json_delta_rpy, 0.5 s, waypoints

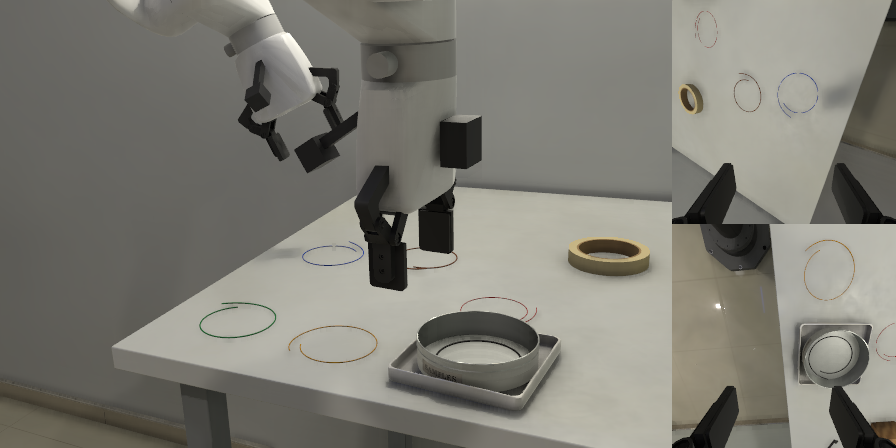R 596 -204 150, 0 0 -100, 77 64 0, 85. L 650 287 160, 34 -24 -91, -73 54 -42, 89. Camera 348 -765 372, 29 91 -30, 95 -32 -5

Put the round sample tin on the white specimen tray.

{"right": {"position": {"x": -4.8, "y": -1.5, "z": 3.9}, "rotation": {"roll": 0.0, "pitch": 0.4, "yaw": 0.0}, "grip": 1.00}, "left": {"position": {"x": 0.1, "y": 0.1, "z": -0.1}, "rotation": {"roll": 0.0, "pitch": 0.0, "yaw": -0.1}}}
